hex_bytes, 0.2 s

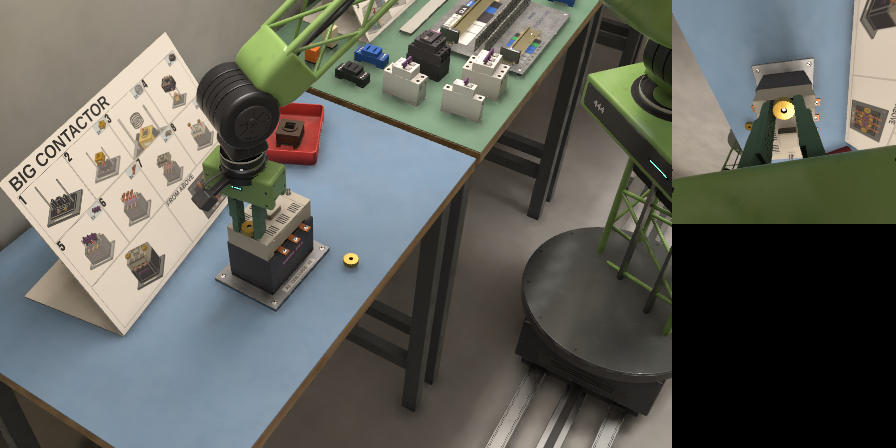R -126 898 865, 0 100 0, -91 0 41, 25. Base. Camera 1024, 1 71 70, 100 -1 0

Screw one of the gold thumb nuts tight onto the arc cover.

80480A8027FE7FEBCFD9A800800800
